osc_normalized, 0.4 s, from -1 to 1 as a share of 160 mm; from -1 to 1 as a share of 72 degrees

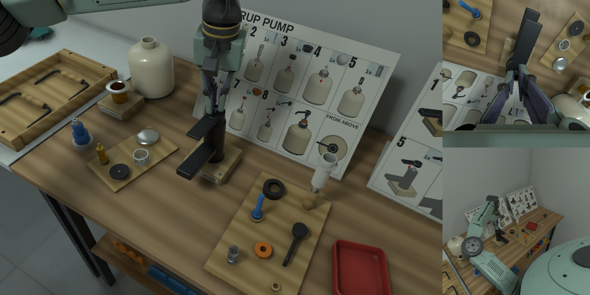R 787 -126 185, 0 0 -100, -45 89 0, 8. Camera 384 -428 589, 56 39 -73, 62 -78 5

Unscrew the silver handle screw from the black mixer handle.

[-0.021, 0.017, 0.001, 0.003, 0.001, 0.621, 1.00]
